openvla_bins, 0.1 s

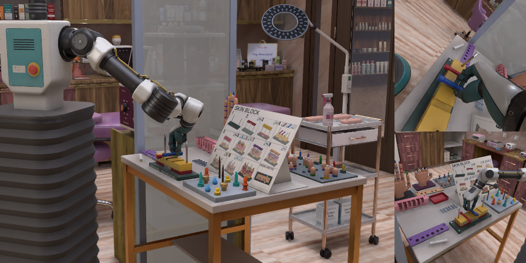R -87 85 2235, -4 98 17, -48 -17 86, 10, tips 16 34 124, 25 58 126, 7 59 125, -10 43 55, -22 42 51. Base. Camera 588, 0 -98 -19

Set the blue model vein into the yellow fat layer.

128 129 128 128 128 128 0 127 125 130 128 130 129 128 130 129 128 128 128 128 128 128 128 128 128
